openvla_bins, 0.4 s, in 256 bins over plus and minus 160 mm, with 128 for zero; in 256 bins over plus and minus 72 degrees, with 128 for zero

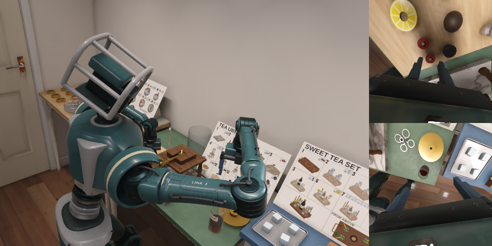R 196 196 1020, -7 89 46, 96 19 -22, 110. L -186 195 1452, -7 89 45, 99 2 13, 38. Base. Camera 907, 7 -89 -45

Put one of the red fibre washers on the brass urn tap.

128 128 128 128 128 128 255 128 131 129 128 128 128 89 128 128 128
